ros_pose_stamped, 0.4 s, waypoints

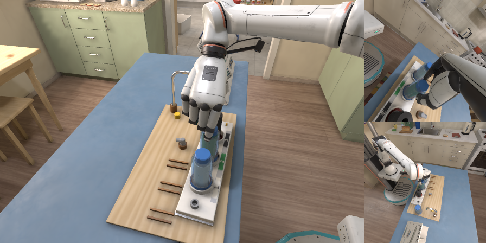R 601 -167 176, 3 -1 -100, -2 100 -1, 30, tips 22 30 177, 22 103 178, 9 62 105, -14 57 94, -30 55 84. Base. Camera 543 294 606, 22 -72 -66, -96 -28 -2
pose: {position: {x: 0.6009, y: -0.1668, z: 0.1764}, orientation: {x: -0.008, y: 1.000, z: -0.004, w: 0.013}}
gripper: {position: 0.0305}
thumb: {thumb_x: 0.0215, thumb_y: 0.0304, thumb_z: 0.1768}
index: {index_x: 0.0216, index_y: 0.1028, index_z: 0.1784}
middle: {middle_x: 0.0090, middle_y: 0.0616, middle_z: 0.1053}
ring: {ring_x: -0.0139, ring_y: 0.0570, ring_z: 0.0938}
little: {little_x: -0.0301, little_y: 0.0555, little_z: 0.0842}
base: {forward: 0.0000, left: 0.0000, turn_left: 0.000}

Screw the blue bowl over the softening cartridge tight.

pose: {position: {x: 0.6001, y: -0.1667, z: 0.1757}, orientation: {x: -0.016, y: 1.000, z: -0.002, w: 0.004}}
gripper: {position: 0.0284}
thumb: {thumb_x: 0.0216, thumb_y: 0.0329, thumb_z: 0.1768}
index: {index_x: 0.0216, index_y: 0.1001, index_z: 0.1784}
middle: {middle_x: 0.0089, middle_y: 0.0618, middle_z: 0.1056}
ring: {ring_x: -0.0139, ring_y: 0.0571, ring_z: 0.0935}
little: {little_x: -0.0301, little_y: 0.0560, little_z: 0.0840}
